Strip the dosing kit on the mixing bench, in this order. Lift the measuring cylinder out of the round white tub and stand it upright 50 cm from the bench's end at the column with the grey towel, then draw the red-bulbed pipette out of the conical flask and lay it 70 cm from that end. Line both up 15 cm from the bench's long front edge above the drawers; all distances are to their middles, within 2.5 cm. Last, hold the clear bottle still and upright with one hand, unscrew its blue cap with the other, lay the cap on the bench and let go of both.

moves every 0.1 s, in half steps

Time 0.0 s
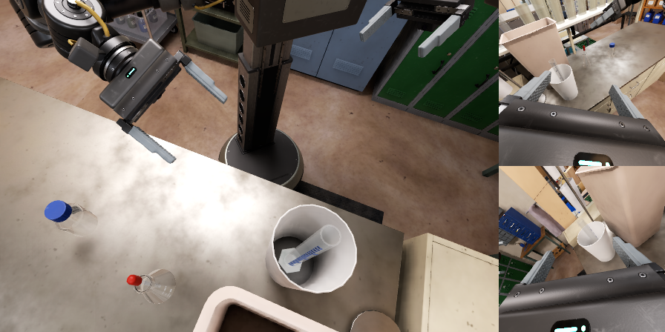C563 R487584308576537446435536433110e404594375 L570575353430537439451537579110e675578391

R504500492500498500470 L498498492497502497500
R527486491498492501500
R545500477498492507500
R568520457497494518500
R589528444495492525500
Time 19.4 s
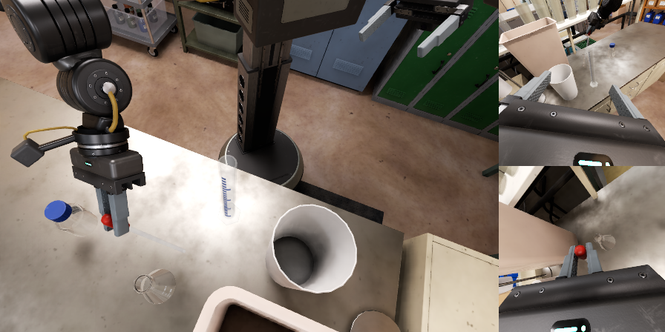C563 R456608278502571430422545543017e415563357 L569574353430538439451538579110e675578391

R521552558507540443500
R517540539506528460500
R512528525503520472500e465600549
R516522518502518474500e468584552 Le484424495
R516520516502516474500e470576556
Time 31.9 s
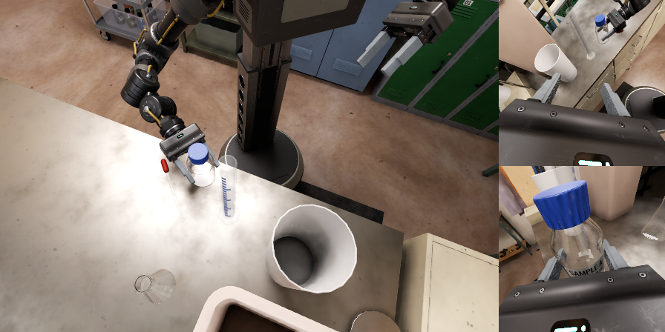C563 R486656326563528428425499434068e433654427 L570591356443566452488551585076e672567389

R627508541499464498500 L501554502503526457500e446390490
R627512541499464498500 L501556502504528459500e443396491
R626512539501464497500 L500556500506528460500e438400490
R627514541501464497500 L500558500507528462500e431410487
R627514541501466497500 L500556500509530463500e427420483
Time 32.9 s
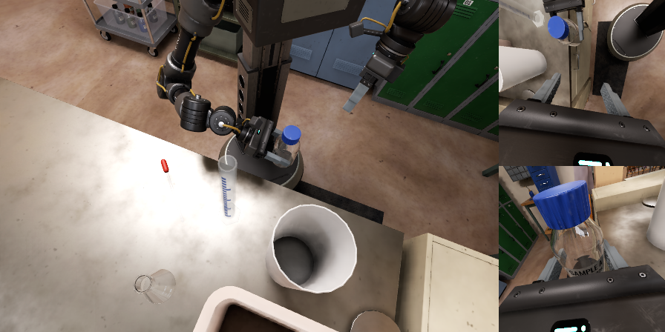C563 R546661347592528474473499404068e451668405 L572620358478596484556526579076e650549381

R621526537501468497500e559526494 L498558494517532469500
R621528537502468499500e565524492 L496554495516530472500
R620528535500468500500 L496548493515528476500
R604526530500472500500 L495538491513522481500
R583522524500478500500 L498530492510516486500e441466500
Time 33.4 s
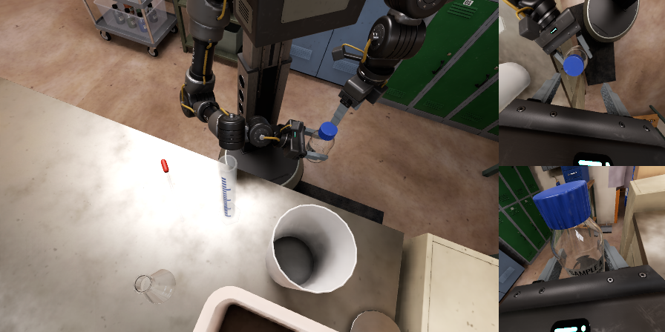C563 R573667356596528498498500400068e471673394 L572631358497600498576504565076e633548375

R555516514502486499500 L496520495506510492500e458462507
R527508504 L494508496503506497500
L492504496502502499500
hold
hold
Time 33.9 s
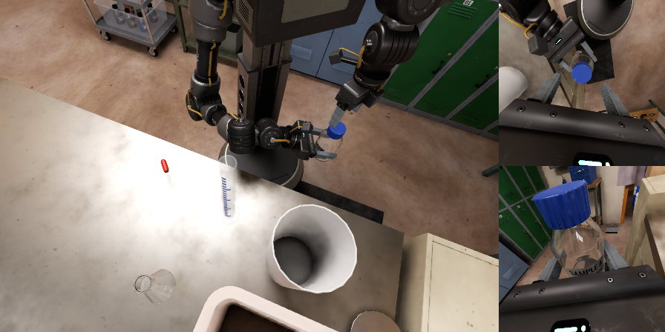C563 R578667358596528502502500400068e477674391 L572632358499600500578501563076e629546375

R501506496
hold
L494502494
L493504490
hold
hold
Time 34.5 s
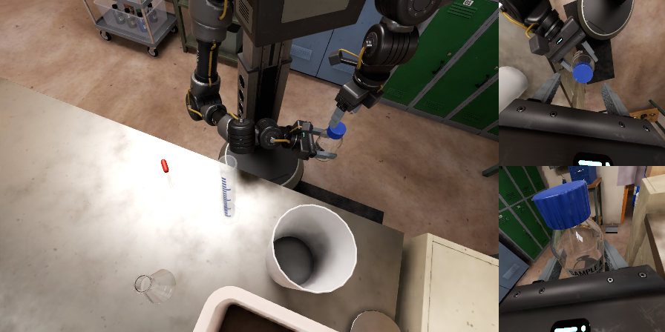C563 R578668358596528502502500400068e477674391 L572633358499600500578501563076e628547375

hold
hold
hold
L496522495500500500488
L496544493
L496562493502500499500
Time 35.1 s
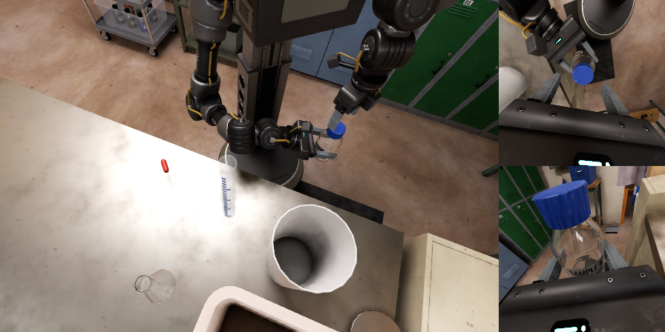C563 R578668358596528502502500400068e477674391 L572636358499600499578501563075e628549374

L498564492
L498558492
L496548495
L494530496
L496514495
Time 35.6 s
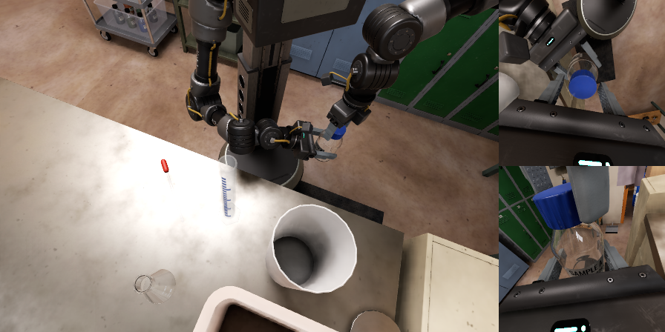C563 R578668358596528502502500400068e477674391 L572648358500600500578500563064e628558371

hold
hold
L494502494500500500460
L494502494500500500460
L494502496500500500460
L496504495502500499460
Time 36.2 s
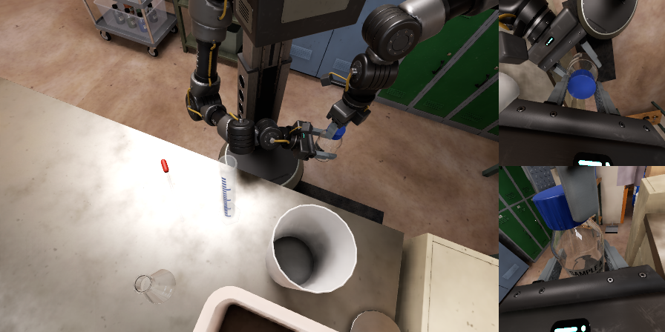C563 R578668358596528502502500400068e477674391 L572648358500600500578501563046e628558371

L496504493502500499490
L496504493502500499490
L496504493500486500490
L496504493500460500500
L496502493500426500500
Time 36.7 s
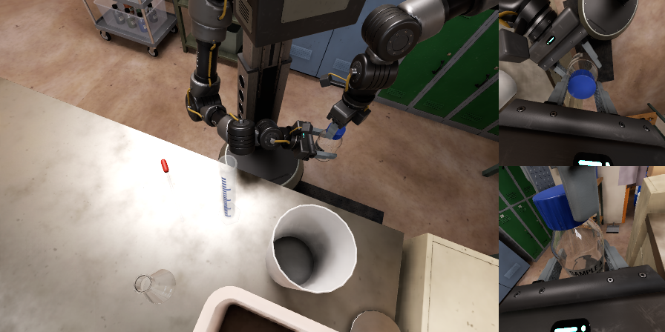C563 R578668358596528504504501400068e476674390 L572648358500600500572500569046e628558371

L496504493501398502500
L496504493501384502500e495482504
L496504493501378502500e487470506
L494502496503378501500e485472505
L492502496501380502500e485474505
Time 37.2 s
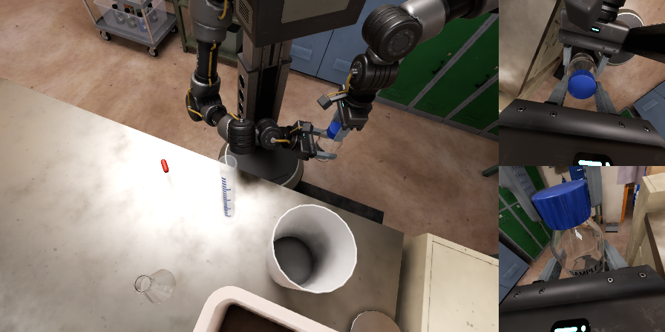C563 R578668358596529503502501400068e477674391 L573648357500600500489500599046e628559370

L494502494501380502500e487468506
L494502494501380502500e489474506
L494502494501378502500e495480504
L494504494501380502500e489472506
L494502494501380504500e487470506
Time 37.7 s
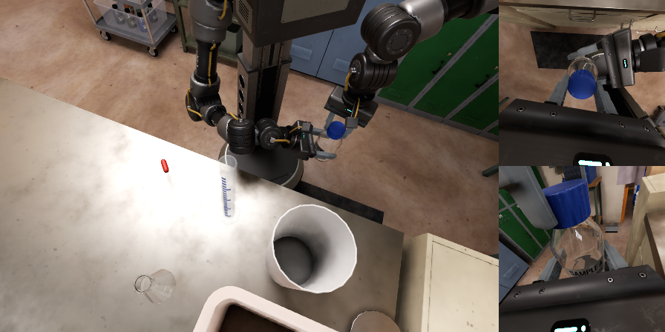C563 R578668358596529502502501400068e476674391 L573648358501600499411501545046e628559370

L494502494501380504500
L494502494501380504500e494474506
L493502492501382504500e492470507
L494502494501380502500e493476504
L494502494499378503500e487472506
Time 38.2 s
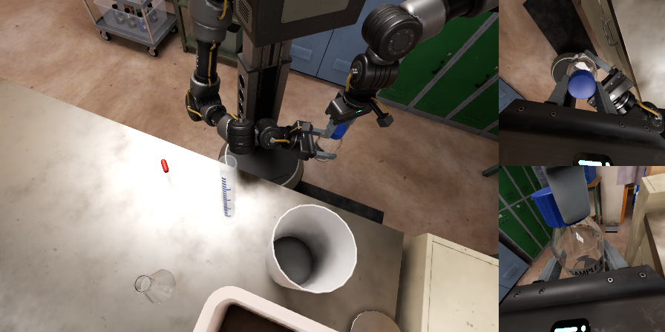C563 R578668358596528502502500400068e476674391 L573648358501600501414501449046e628559370

L494502494499380503500e490470507
L493502492499380503500e491476505
L493502492499380503500e491478505
L493502492498380501500e489470506
L495504491498380501500e489474506
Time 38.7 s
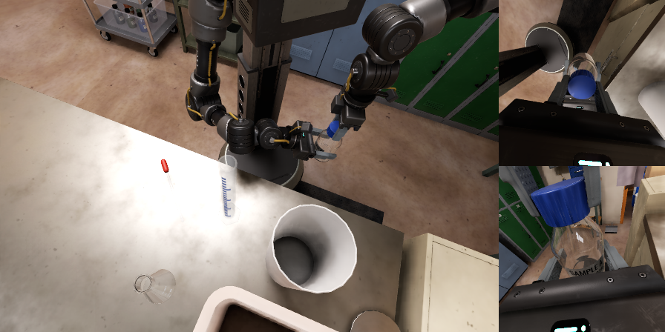C563 R578668358596528502502499400068e476674391 L573648358500600501496501400046e628559370

L495502491498380501500e493480504
L495502491498378501500e487470506
L495502491497380499500e487468506
L496502493497388499500e487476504
L496504493497400499500e492486502
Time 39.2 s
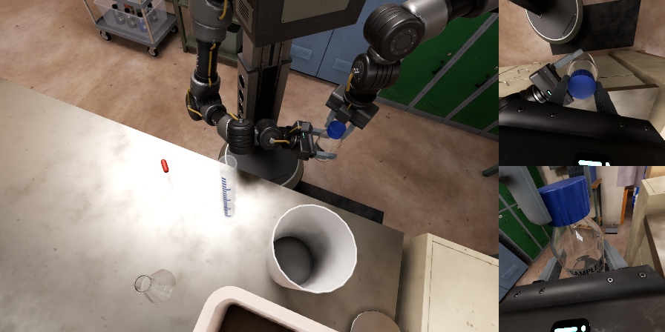C563 R578668358596527502502500400068e477674391 L572647358499600501581501441046e629559370

L495502491499426498500
L495504491499462498500
hold
hold
hold
L496502493498500501514
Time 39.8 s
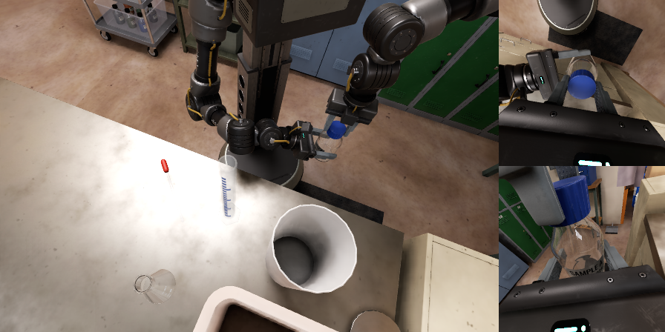C563 R578668358596527502502500400068e477674391 L572647358499600501596501471046e629561370

hold
hold
hold
hold
hold
hold
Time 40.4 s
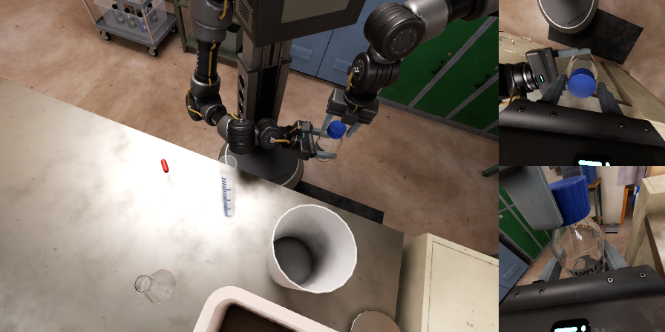C563 R578668358596528502502500400068e477674391 L572647357499600500596501471060e630561370

L494502496502500499500
L494504496502514499500
L496504495502540499500
L496504495500572500500
L496502495500598500500e480454509
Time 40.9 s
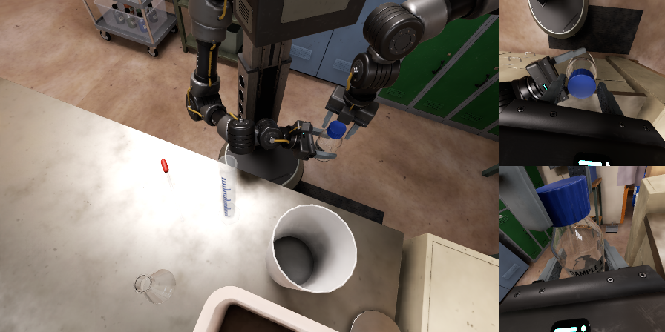C563 R578668358596528502502500400068e477674391 L572647357499600500581500442060e629560370

L494504496500614500500
L496504495500622500500
L494504496500624500500e476448512
L496502495500622500500
L496502493502622499500
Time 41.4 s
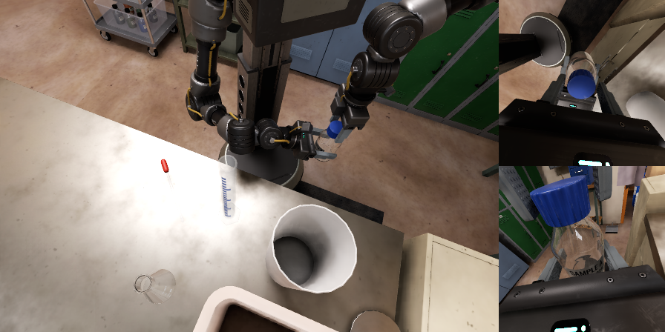C563 R578668358596528502502500400068e477674391 L572647357499600500495500400060e627555371

L496502495502622499500
L496502495500622500500e473446515
L494502496500622500500
L496504495500622500500
L496504495500622500500e473446519
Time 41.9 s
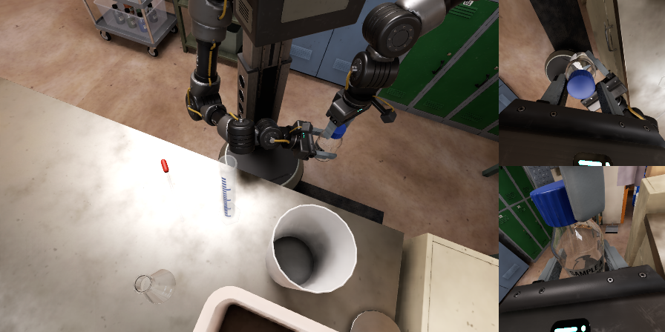C563 R578668358596528502502500400068e477674391 L572647358500600500412500452060e624550372

L498504494500616500500
L496502495500602500500
L496502495500574500500
L496502493
L496502493503512501500
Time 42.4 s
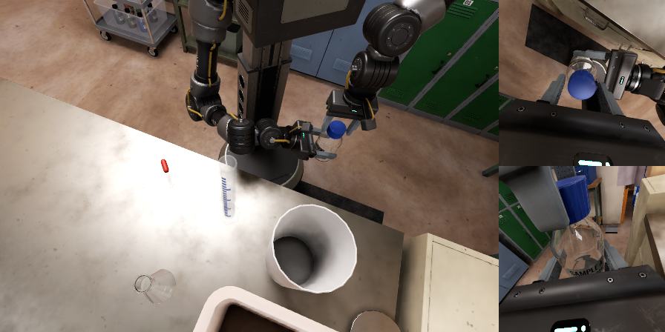C563 R578668358596528502502500400068e477674391 L572647357500600499401500513060e622546374

hold
hold
L496504495500498500460
L496504495500498500460
L496504495500500500460
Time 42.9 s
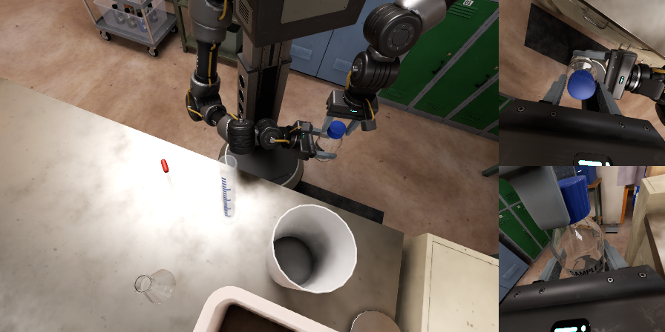C563 R578668358596528502502500400068e477674391 L572647357499600500401499513048e622546374

L496502495500500500460
L496502495502500499490
L496502495502500499490
L496504495500496500490
L496502495500472500500
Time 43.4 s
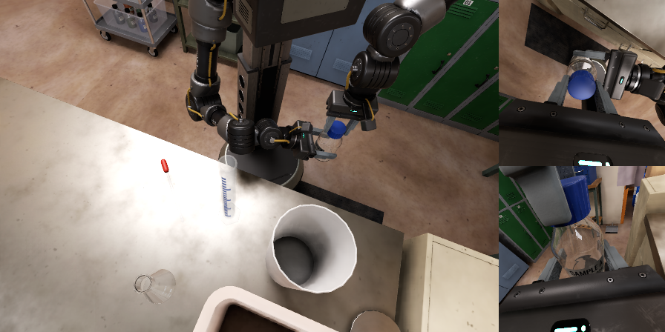C563 R578668358596528502503500400068e477674391 L572647358500600500401500511046e622546374

L496502495502444499500
R501506496500500500500 L496502493502412499500e494478508
L496502493503392501500e496482506
L496502495503380501500e499486504
L494502496503378501500
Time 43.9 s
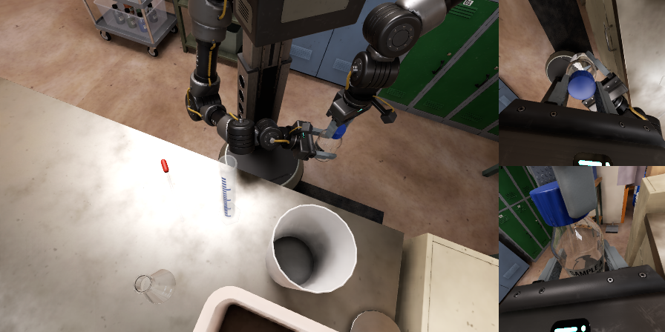C563 R578668358596528503503501400068e476674391 L573647357500600499423500436046e624549373

L494502496503376501500
L494500496503378501500
L494500494501378502500e501490504
L494500494501378504500e504488505
R503506497 L494500494501378504500e499488504
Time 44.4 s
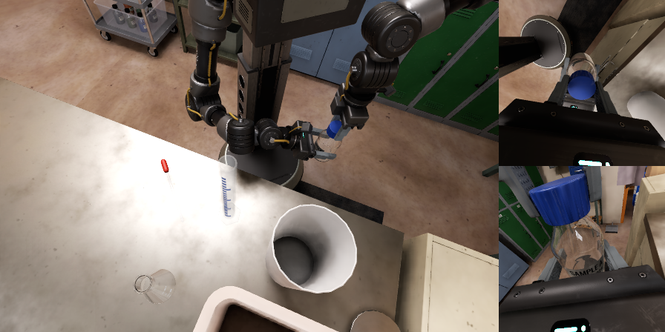C563 R577668358596528503503500400068e476674391 L573647358501600500513500401046e626554371

L494498494501376504500
L494498494501376502500
L494498494501378502500
L496498493501392502500e497488503
L496500493501410502500e493482504
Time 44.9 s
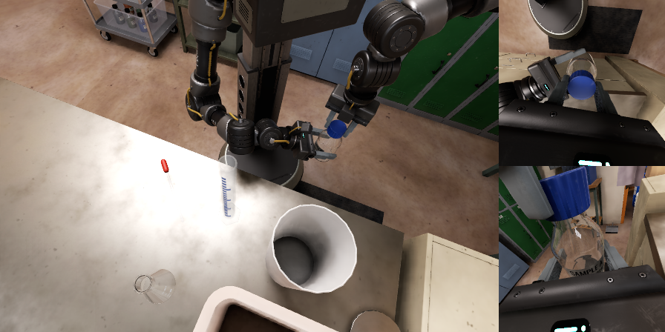C563 R578668358596528503502501400068e476674391 L572646358500600500589500455046e629559370

L496500493500444500500
L496502493500476500500
hold
hold
L496474495e485446513
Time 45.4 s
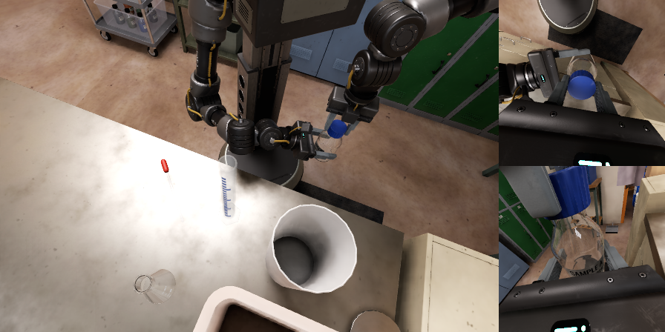C563 R578668358596528503502501400068e477674391 L572646357500600500596500471046e629560371

L498446488e483410524
L505434465497506499500e483400531
L515448434493510498500e483420526
L521480403489516499500e487452517
R498504492 L527512382487520498500
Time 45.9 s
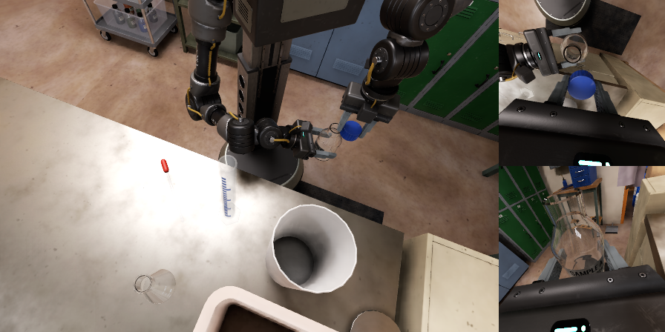C563 R578667358596528502503500400068e477674391 L575634348500600495594498466046e628548374

R476502485500506500500 L531540374485522499500
R448494475500514500500 L529552375483520499500
R414488467500524500500e409488577 L527562382482520497500
R396482464500528500500e396480588 L526568385480520498500
R384482460499530498500e390472596 L531574381480518498500
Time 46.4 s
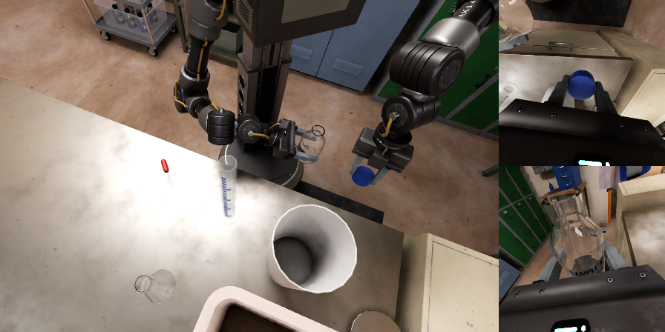C563 R560664352595528487487500401068e465673397 L584647319499598480585490448046e624559370

R383482456499532498500 L536578375479514499500
R382486454500532500500 L543582371479512499500
R384486453500532500500 L550584368476508497500
R384486453500532500500 L555588377476502497500
R380488454499534498500 L563592387478494497500e516562499
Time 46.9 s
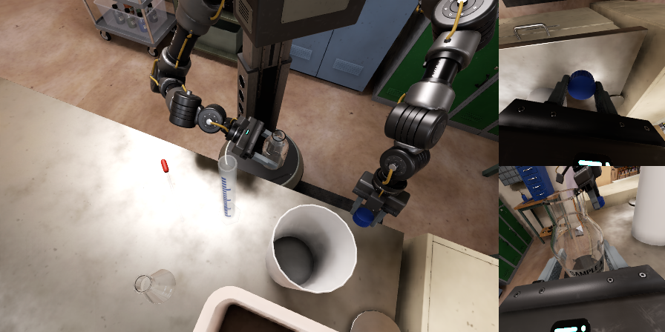C563 R532659342589528463461500408068e446665409 L589669299496595468576482437046e618580366

R380490454499534498500 L564582404482486497500e519554500
R380492453500534500500 L565564416486482496500e521528506
R379494451500536500500 L568542424486480496500e532500500
R377496451500536500500e467454613 L571522427488478495500e542482499
R377498451499536498500e477458610 L573500426
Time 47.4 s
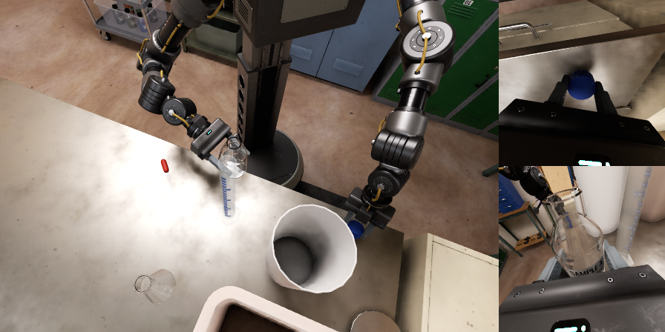C563 R502657332575528440437500422068e435657422 L590685296496594465575480437046e612598367

R377500451499536498500
R377502449500536500500
R377504449500536500500 L569482427
R377504449500536500500
R374506448499538498500
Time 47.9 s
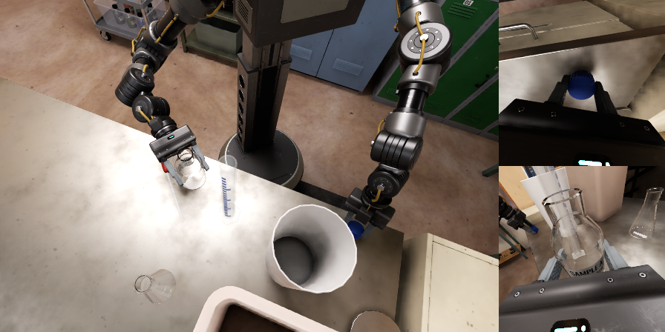C563 R476656322557528423420500440068e432653428 L590685296496594465575480437046e612599368

R375508450499538498500
R373512451499538498500
R375514450500538500500
R375514450500538500500e506492538
R375516450500538500500e508496531
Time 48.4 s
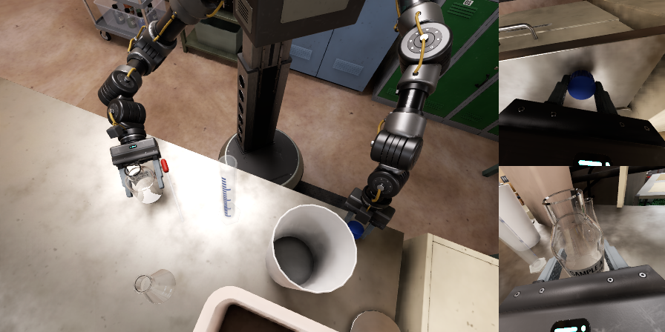C563 R443657310529527408405500470068e431653428 L590685296496594465575480437046e612599367

R373520451502538499500
R375520450500540500500
R375522450499540498500
R375524452499538498500
R378526453500536500500e501502497
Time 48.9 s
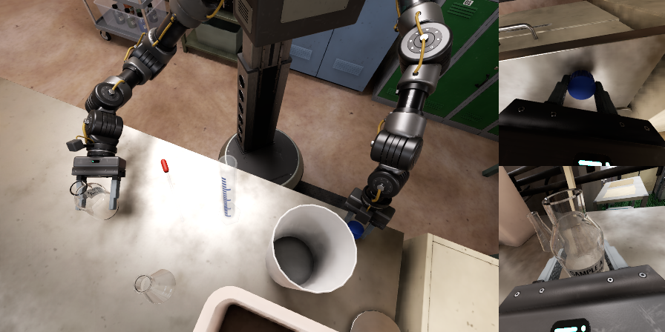C563 R413661299501528404400500499068e432655420 L590685296496594465575480437046e612599367

R385544457500536500500
R402560462500530500500
R435572475500520500500
R468572485500510500500 L569480427488478495500
R492560494
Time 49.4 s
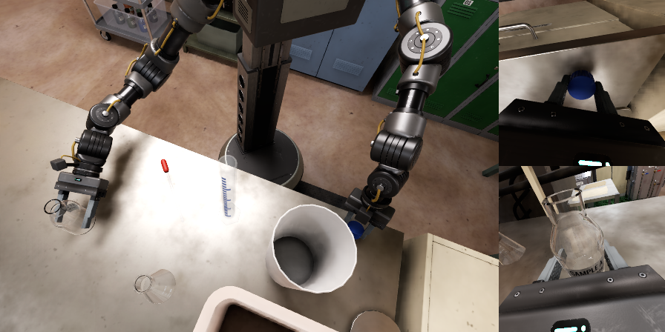C563 R396674293484527405401500516068e435658410 L590685296496594465575479437046e612599367

R499544498
R502524499
R502514499502502499500
R501510497
L567482428
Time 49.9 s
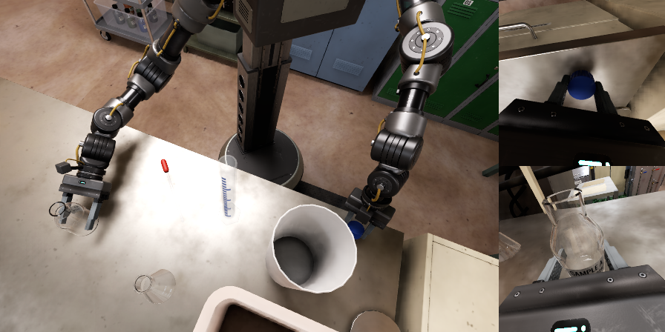C563 R396677293483528406402499517068e436659410 L591685296496593465575479437046e612599367

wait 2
R501500496500500500500
hold
R501500496
hold
R501504497
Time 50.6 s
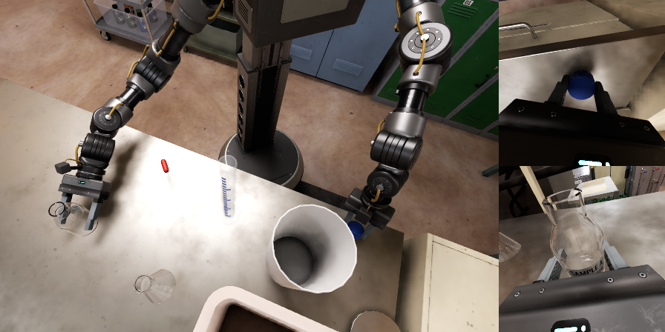C563 R397677293483528406402499517068e436659410 L590685296496593465575479437046e612599367

R501506497500500500536 L570482429491480497530
R501510497
R499512498499500498500
L569480427
R499510496
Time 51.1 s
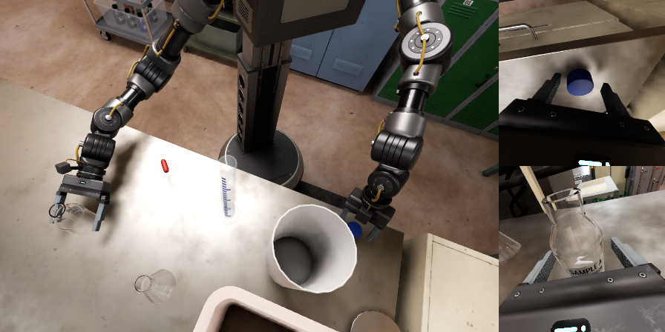C563 R396677293483528405401500517104e436659410 L590685296496594465575480437076e612599367

R501508496
hold
hold
R501502502 L566476431
R505494522 L556460446492482496500
R508484546 L546438466493484498500
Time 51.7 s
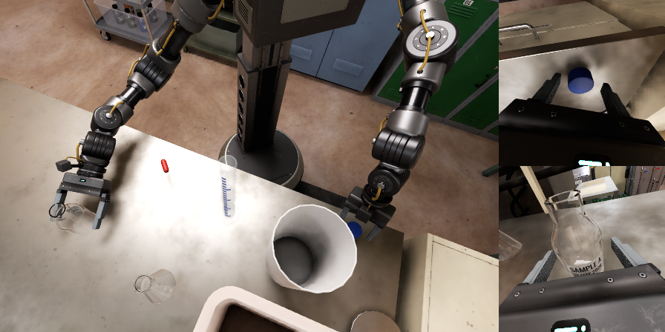C563 R397676296483528405401500517104e436659411 L590682297496594465575479437076e613598367

R514472571 L532412490491490499500
R517460587 L520398510488494502500
R517456593498500501500e509474638 L509394522480498502500
R515460587e512470630 L503402528476500504500
R513470567 L499424523476500504500
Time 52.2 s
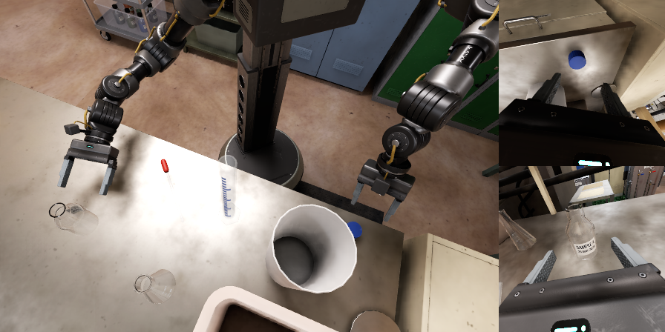C563 R400667315483528405402500517104e438657432 L592660304496588453575472441076e635578369

R510482545 L497448516484500503500
R504494520 L495480504492500502500
R501504504 L496498495
hold
hold
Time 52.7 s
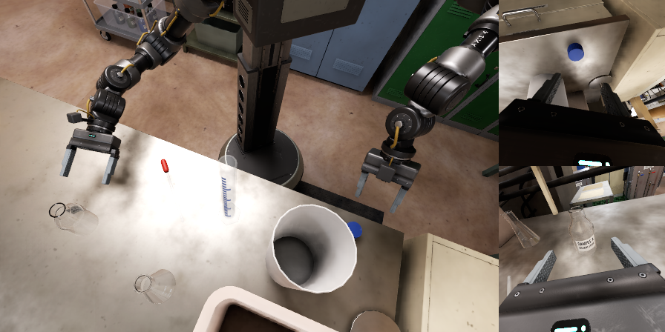C563 R402664321483528405401500517104e438655438 L592653306495584446576468443076e642573371

hold
hold
hold
R499506498 L498508494
R499506498
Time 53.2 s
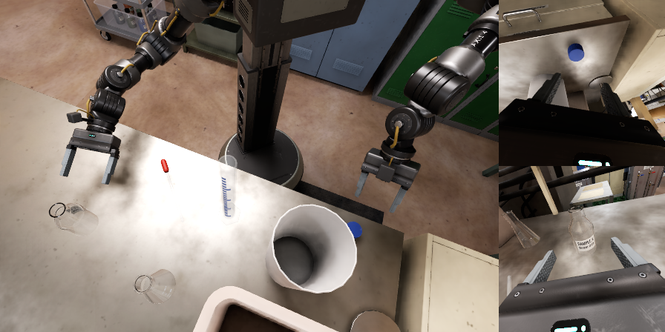C563 R401664322483527405401500517104e439655438 L592653306495584446576468443076e642573371

hold
L498506494
hold
hold
hold
hold
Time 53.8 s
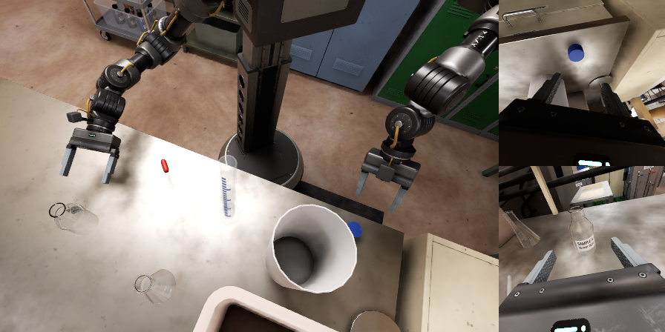C563 R401664322483527405401500517104e438655439 L592653307495584446576468443076e642573372

hold
hold
hold
hold
